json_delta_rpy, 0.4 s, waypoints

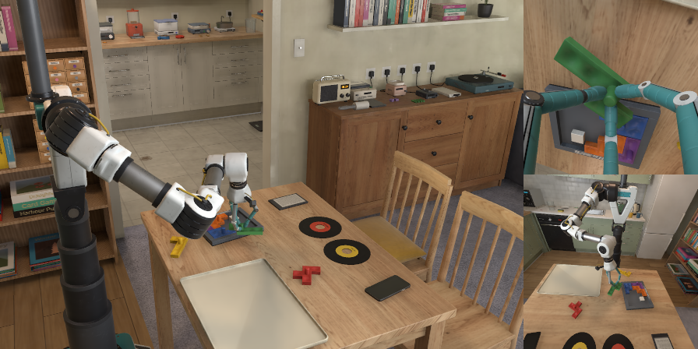R 568 -48 855, 15 25 -96, -95 30 -7, 11, tips 0 -12 199, 11 6 199, -10 6 199. Base. Camera -83 -1588 1802, 39 82 -41, 90 -43 0

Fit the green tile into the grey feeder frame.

{"arm": {"position": {"x": 31.9, "y": 107.3, "z": -9.8}, "rotation": {"roll": -0.4, "pitch": -0.1, "yaw": 31.1}, "grip": 0.00, "thumb": {"thumb_x": 0.0, "thumb_y": 13.2, "thumb_z": -4.4}, "index": {"index_x": -15.9, "index_y": -9.8, "index_z": -6.8}, "middle": {"middle_x": 16.0, "middle_y": -10.4, "middle_z": -7.3}}, "base": {"forward": 0.0, "left": -0.1, "turn_left": 0.0}}
